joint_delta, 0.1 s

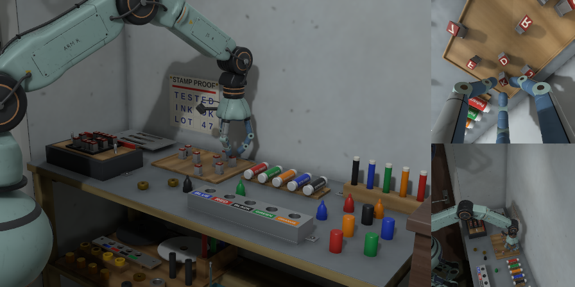R joints 4 46 68 1 57 -23, 603 -45 58, 0 0 -100, 95 31 0, 25, tips 0 -21 147, 18 10 147, -18 10 146. Torso joints 239. Base. Camera -409 -1071 517, 65 70 -29, 74 -68 1

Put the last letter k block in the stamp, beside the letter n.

R499507500500492502501t500500500i500501500m501500500
